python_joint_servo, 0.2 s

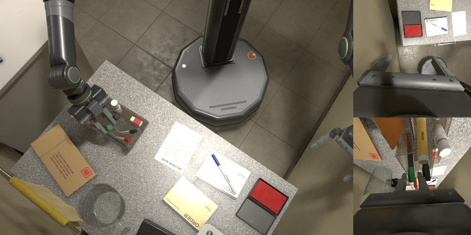R joints -17 65 90 96 -49 119, 402 -522 120, 47 34 -82, -64 77 -4, 29. L joints 45 0 75 26 -106 146, 630 71 218, 10 -38 -92, -82 -56 14, 110. Torso joints 828. Camera 723 -367 1106, -30 5 -95, 17 99 0
right.servo_j([-0.298, 1.131, 1.564, 1.668, -0.857, 2.084])
right.gripper.move(0.029)
left.servo_j([0.783, 0.001, 1.307, 0.450, -1.848, 2.546])
left.gripper.move(0.110)
torso.move(0.828)

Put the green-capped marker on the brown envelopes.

right.servo_j([-0.296, 1.129, 1.563, 1.666, -0.860, 2.085])
right.gripper.move(0.010)
